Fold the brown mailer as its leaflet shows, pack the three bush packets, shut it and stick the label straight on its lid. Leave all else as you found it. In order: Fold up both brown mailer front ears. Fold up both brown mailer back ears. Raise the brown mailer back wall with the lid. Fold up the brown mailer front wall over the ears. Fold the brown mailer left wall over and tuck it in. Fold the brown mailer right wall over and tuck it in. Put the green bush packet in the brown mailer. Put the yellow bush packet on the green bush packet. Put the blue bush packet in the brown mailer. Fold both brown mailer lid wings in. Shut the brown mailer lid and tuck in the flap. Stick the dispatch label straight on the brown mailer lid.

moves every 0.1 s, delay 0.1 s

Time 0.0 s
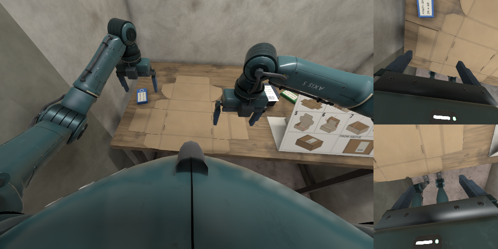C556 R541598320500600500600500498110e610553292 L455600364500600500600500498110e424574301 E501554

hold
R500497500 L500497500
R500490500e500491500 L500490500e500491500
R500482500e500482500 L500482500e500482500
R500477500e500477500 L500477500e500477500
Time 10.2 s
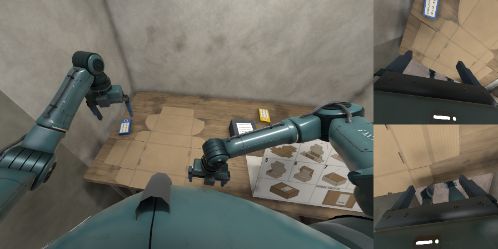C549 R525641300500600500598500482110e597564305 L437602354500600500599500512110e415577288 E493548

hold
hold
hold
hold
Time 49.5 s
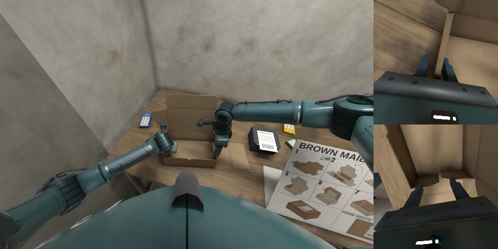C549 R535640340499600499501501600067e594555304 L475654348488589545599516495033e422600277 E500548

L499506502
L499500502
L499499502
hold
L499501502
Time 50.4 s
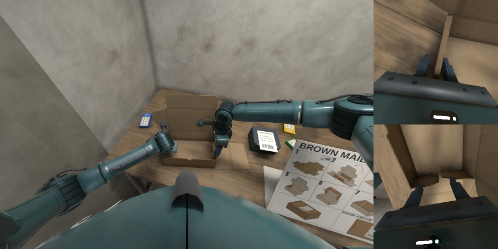C549 R535640339499600499501501600066e594555304 L475653347486588546598518496033e423600277 E500548

L502499501500500495500
L504497502500500491491
L504497502500499489500
L505499501500499489500
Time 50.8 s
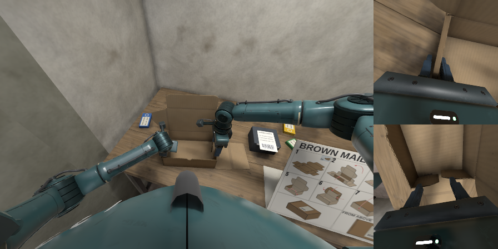C549 R535640339499600499501501600066e594555304 L476653347492589546599511496020e421600276 E500548

L503501501500500493500
hold
L500501501
L500501501500500500480
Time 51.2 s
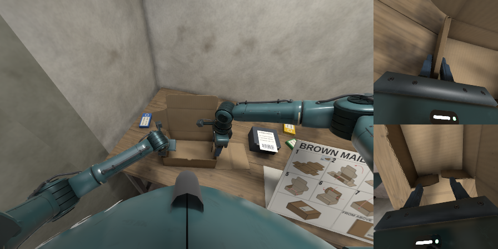C549 R535640339499600499501501600066e594555304 L477652347501589546600500497020e419600274 E500548

hold
hold
hold
hold
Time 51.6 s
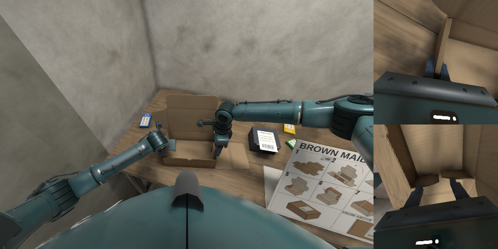C549 R535640339499600499501501600066e594555304 L477652347502589546600500496009e419600274 E500548

hold
hold
L501507501500499500509
L501514501
L501520501499499500509
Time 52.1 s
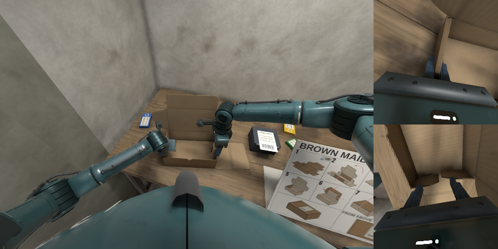C549 R535640339499600499501501600066e594555304 L477652347502589546600500496009e419600274 E500548

L501523500
L500521500
hold
hold
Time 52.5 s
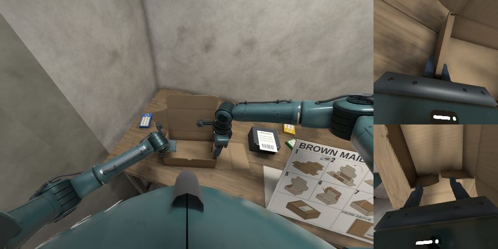C549 R535640340499600499501501600067e594555305 L477655348502589545600499497010e420601274 E500548

hold
hold
L497517501502500506513
L494517501502500512527
L492516501502499515500
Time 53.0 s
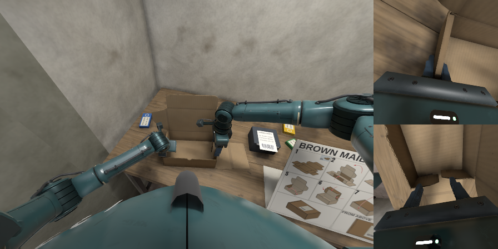C549 R535640340499600499501501600067e594555304 L477655348498589545600504496016e420601275 E500548

L492515502502499515500
L495515502502499510500
hold
hold
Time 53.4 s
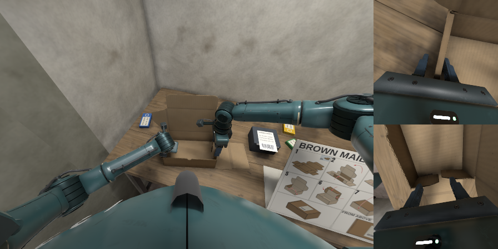C549 R535640340499600499501501600067e594555305 L474655348485588545598519496037e424600277 E500548

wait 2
L499505501e500499501
L499497501
L499496502
hold
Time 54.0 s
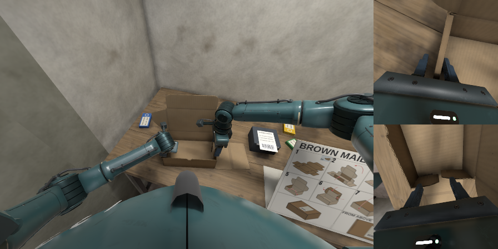C549 R535640339499600499501501600066e594555304 L474654347484588545598520496037e423600277 E500548

hold
L500501501501500501500
hold
L500501501500500499500
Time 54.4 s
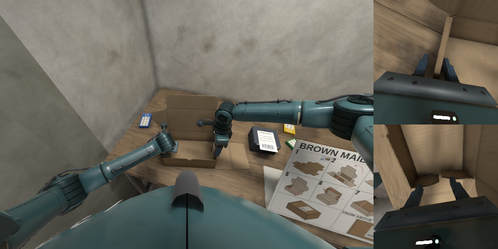C549 R535640339499600499501501600066e594555304 L474653347483587546598521497037e423600277 E500548

R500507500 L503503501500500493500
R499504500 L507505501499501488485
R498497499 L508502501499501486500
R498490498 L506499501500500488500
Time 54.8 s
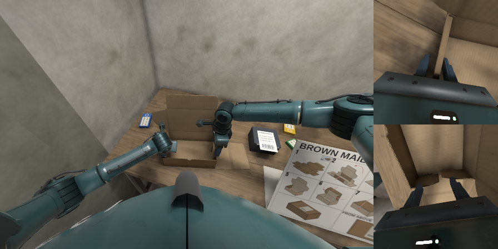C549 R535640338500600499501501600067e594555304 L476654347494589546600509496028e421600275 E500548

R499484498 L503499500500500493500
R501484497500502500460 L502500499500500498485
R503491490500514500460 L501500500
R506498484500526500460
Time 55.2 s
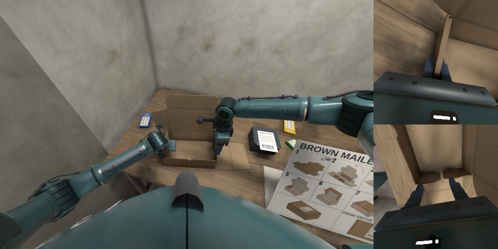C549 R535634337500600499505501600059e596552303 L477654347502589546600500496010e419600273 E500548

R508502480499531499460e514499492
R508502480499532499460 L499500500500501500500
R508502480499533499463 L494500501500503500500
R508502479500533499500 L490500501500506500500
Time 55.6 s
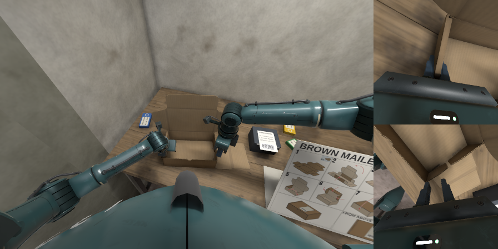C549 R538634328500600499549501587023e601552300 L477653347502589546600500495009e419600273 E500548

R508502479500533500500 L486500501500508500500
R508502480500533500500 L484501501500510500500
R508502480499532499500e511502491 L483501501500511500500
R507502479499532499500e511501491 L483500501500512500500
